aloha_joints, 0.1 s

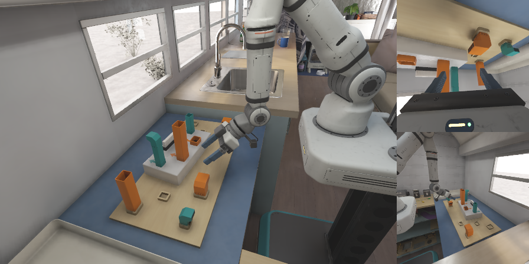R joints -23 39 144 2 -53 0, 493 174 152, 71 27 -65, -35 94 0, 82. Torso joints 611. Camera 315 735 628, 28 -79 -55, -95 -30 -6
[-0.396, 0.676, 2.521, 0.034, -0.918, 0.007, 0.74, 0.611]

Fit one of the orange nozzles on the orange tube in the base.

[-0.571, 0.712, 2.492, 0.365, -0.915, 0.028, 0.82, 0.610]
